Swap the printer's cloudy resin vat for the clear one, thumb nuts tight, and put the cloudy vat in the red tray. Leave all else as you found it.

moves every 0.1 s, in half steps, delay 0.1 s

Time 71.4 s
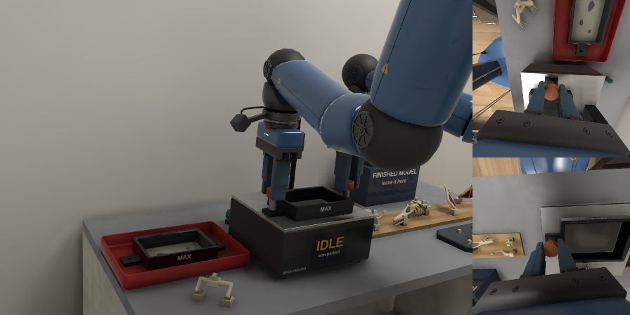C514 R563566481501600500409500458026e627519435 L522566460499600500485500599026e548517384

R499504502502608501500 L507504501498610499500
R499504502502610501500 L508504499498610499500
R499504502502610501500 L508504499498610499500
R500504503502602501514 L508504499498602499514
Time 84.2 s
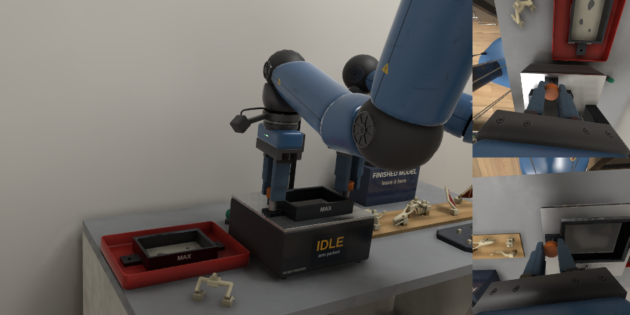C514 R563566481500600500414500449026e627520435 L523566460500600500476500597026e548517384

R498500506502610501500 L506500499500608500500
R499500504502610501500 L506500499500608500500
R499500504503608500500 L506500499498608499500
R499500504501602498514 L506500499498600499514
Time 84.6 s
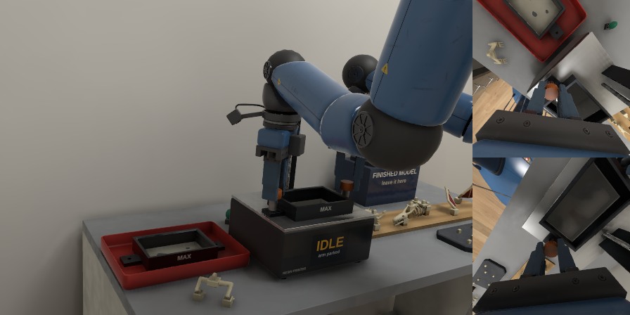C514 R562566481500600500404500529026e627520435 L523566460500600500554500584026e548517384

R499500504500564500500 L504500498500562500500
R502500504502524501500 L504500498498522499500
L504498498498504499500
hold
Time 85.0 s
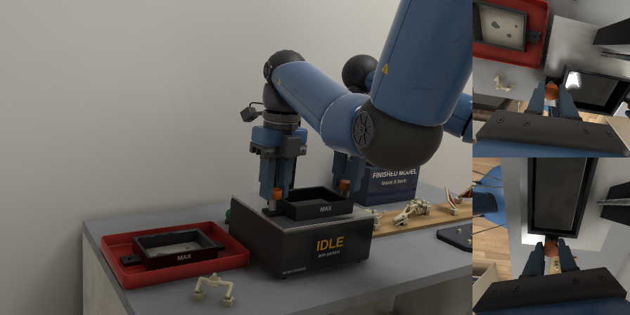C514 R562566481500600500429500571040e627520435 L523566460500600500588500548037e548517385

R500500500
hold
hold
hold
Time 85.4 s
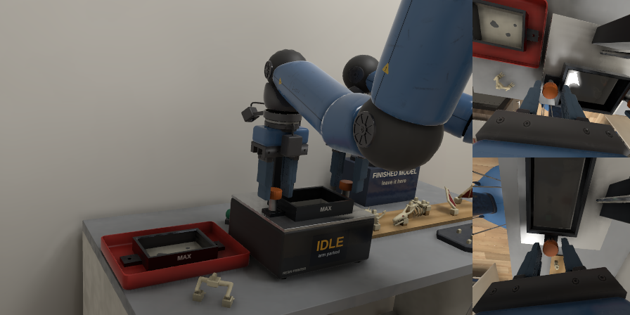C514 R563566481500600500429500571040e627520435 L523566460500600500587500548040e548517385

L500500500
hold
hold
R500500500500454500500 L500500500500454500500
R500500500501408498500 L500500500500408500500
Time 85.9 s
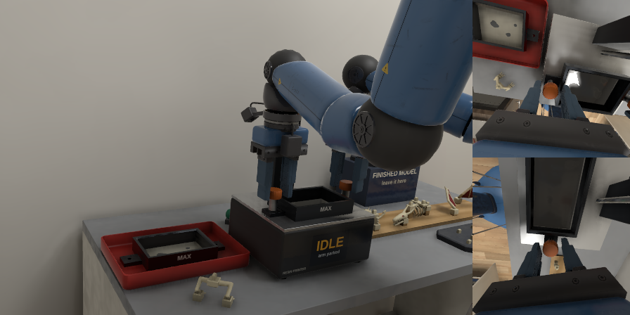C514 R562566481500600500426500567040e627520435 L523566460500600500585500553040e548517385

R500498500501394498500 L500500500500394500500
R498498499498394499500 L500500500500394500500
R500500500498392499500 L501500498499392502500
R500500500500392500500 L501498498499392502500
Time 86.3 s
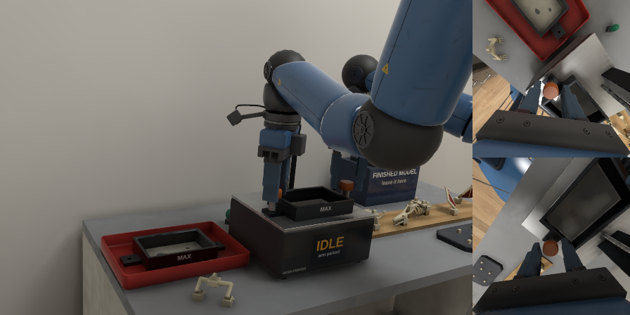C514 R562566481500600500400500493040e627519436 L523566460500600500521500598040e548517384

R501500498500392500500 L500498500500394500500
R501498498500392500500 L500500500500394500500
R500498500500392500500 L500500500500392500500
R500500500500392500500 L500500500500392500500
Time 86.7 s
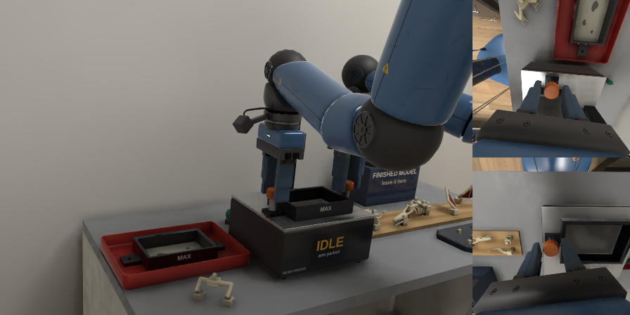C514 R562566481500600500430500429040e627519435 L523566460500600500452500588040e548517384

R500500500500392500500 L500500500500392500500
R500500500500394500500 L500500500500392500500
R500500500500394500500 L500498500500392500500
R500500500501392498500 L500498500500392500500
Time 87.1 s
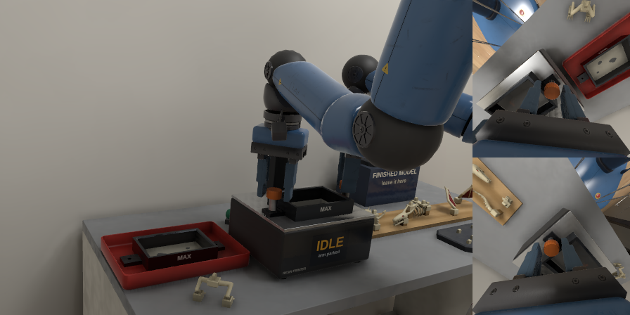C514 R562566481500600500504500400040e627519435 L523566460500600500403500524040e548517385

R500498500501392498500 L500500500500392500500
R500498500500392500500 L501500498500394500500
R500500500500392500500 L501500498500394500500
R501500498500392500500 L500500500500392500500
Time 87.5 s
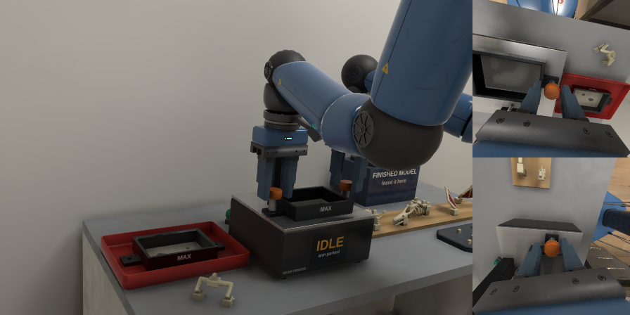C514 R562566481500600500576500435040e627519435 L523566460500600500416500445040e548517385

R501500498500392500500 L500500500500392500500
R500498500500392500500 L500498500500392500500
R500500500500394500500 L500498500500392500500
R500500500500400500500 L500500500500400500500
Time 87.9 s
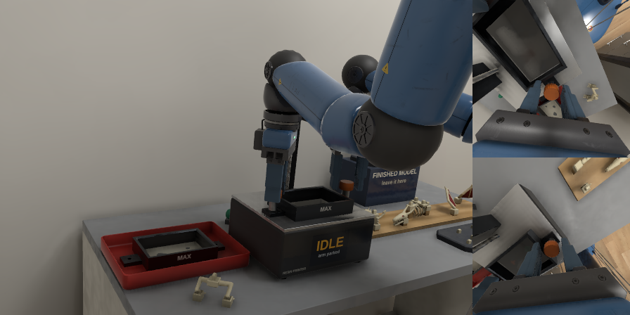C514 R562566481500600500599500512040e627519435 L523566460500600500484500401040e548517385

R500500500500438500500 L500500500500438500500
R500498500500478500500
hold
R500500500500500500460 L500500500500500500460
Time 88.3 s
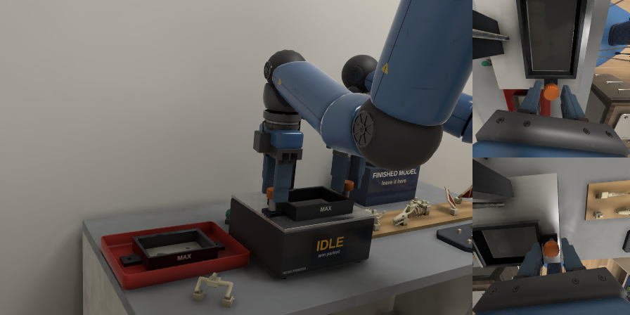C514 R562566481500600500582500557040e627519435 L523566460500600500532500405040e548517385

hold
hold
hold
hold
hold
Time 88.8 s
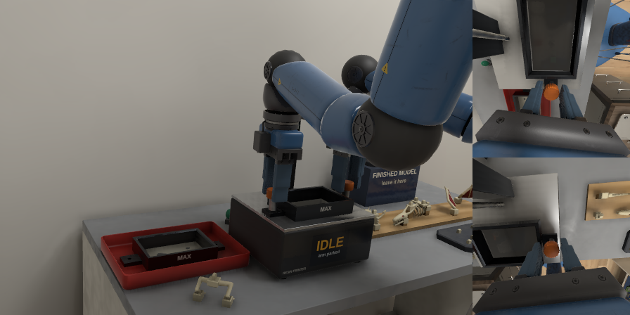C514 R562566481500600500582500557031e627519435 L523566460500600500532499405028e548517385

hold
hold
R501498498500508500500 L500498500502508501500
R501498498500546500500 L500498500502546501500
